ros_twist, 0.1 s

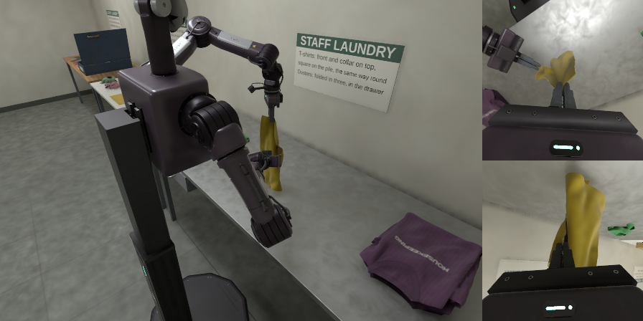R 476 -28 1032, 81 35 -48, -49 84 -22, 2. L 525 55 1191, 1 0 -100, 53 85 1, 2. Base. Camera -244 -774 1693, 49 69 -54, 80 -60 -4

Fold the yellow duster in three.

right_twist: {linear: {x: -0.038, y: -0.041, z: 0.059}, angular: {x: 0.25, y: 0.43, z: 0.34}}
right_gripper: {position: 0.003}
left_twist: {linear: {x: -0.020, y: 0.025, z: 0.007}, angular: {x: 0.00, y: 0.00, z: -0.46}}
left_gripper: {position: 0.004}
cmd_vel: {linear: {x: 0.000, y: 0.000}, angular: {z: 0.00}}
